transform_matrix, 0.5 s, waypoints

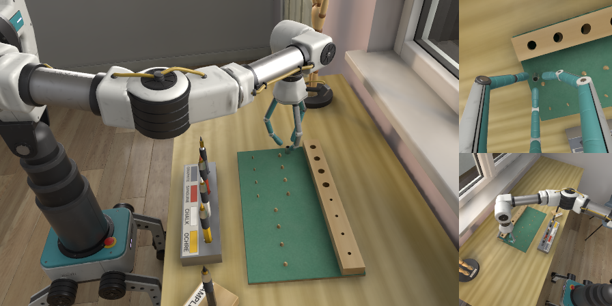R 703 -103 786, 0 0 -100, -77 -63 0, 29, tips 0 -21 199, 18 10 200, -18 10 200. Base. Camera 499 -843 1411, 4 76 -65, 99 -12 -8
matrix: 0.634 -0.773 0.001 0.703 -0.773 -0.634 -0.002 -0.103 0.002 0.000 -1.000 0.786; gripper: 0.029; thumb: 0.000 -0.021 0.199; index: 0.018 0.010 0.200; middle: -0.018 0.010 0.200
base: 0.000 0.000 0.000

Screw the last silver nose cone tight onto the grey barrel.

matrix: 0.634 -0.774 0.001 0.702 -0.774 -0.634 -0.002 -0.102 0.002 0.000 -1.000 0.762; gripper: 0.017; thumb: 0.000 -0.016 0.199; index: 0.013 0.007 0.199; middle: -0.012 0.007 0.200
